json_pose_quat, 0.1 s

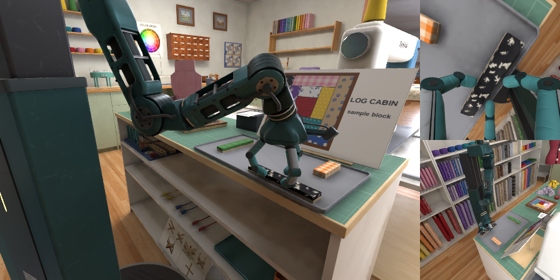R 155 -416 21, 0 0 -100, -86 51 0, 51, tips 0 -34 138, 29 17 138, -29 17 138. Base. Camera -315 -451 261, 87 39 -31, 41 -91 -1
{"arm": {"position": [0.155, -0.416, 0.021], "rotation": [0.002, 0.493, -0.870, -0.001], "gripper": 0.051, "thumb": [0.000, -0.034, 0.138], "index": [0.029, 0.017, 0.138], "middle": [-0.029, 0.017, 0.138]}, "base": [0.000, 0.000, 0.000]}

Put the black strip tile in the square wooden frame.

{"arm": {"position": [0.156, -0.416, 0.014], "rotation": [0.001, 0.492, -0.871, 0.000]}}
